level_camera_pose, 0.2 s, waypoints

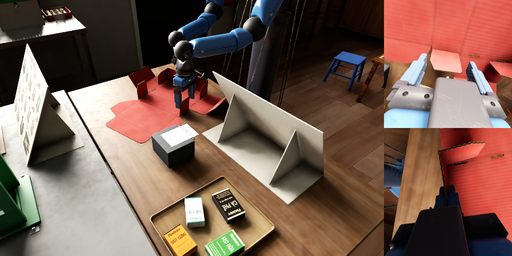R 17 632 1147, 41 87 -29, -56 -1 -83, 7. L -30 611 948, 0 100 0, 56 0 83, 85. Base. Camera 676, 0 63 78, 100 0 0
R504658537541587471444499417007 L492653487500600500556500583085 B500500500

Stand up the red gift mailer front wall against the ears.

R504660537541586471443500418000 L493659488500600500556500583085
